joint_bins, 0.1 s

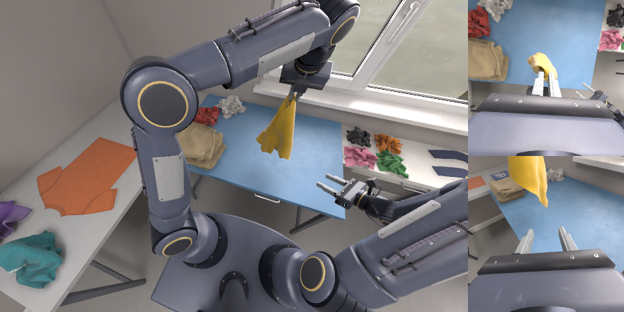R joints 12 32 -36 121 78 70 -162, 416 -245 966, 52 74 -44, 82 -57 0, 51. L joints -41 32 3 62 -31 84 42, 504 -23 1256, 36 0 -93, 0 -100 0, 9. Torso joints 554. Base. Camera 40 21 1555, 53 18 -83, 32 -95 0

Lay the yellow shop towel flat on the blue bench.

129 137 129 123 132 137 124 119 131 128 128 126 130 129 125 9 129 128 128 128
